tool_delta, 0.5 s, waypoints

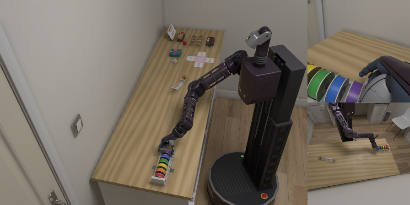R -23 1394 1130, -14 86 -50, -96 0 27, 50, tips 13 -3 105, 13 82 106, 6 37 62, -8 33 54, -18 34 48. Base. Camera 2271, -4 67 74, 100 7 0

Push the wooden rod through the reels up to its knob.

R528500455500500500499t500500500i500501500m500500500r500501501l501499501 B500500500
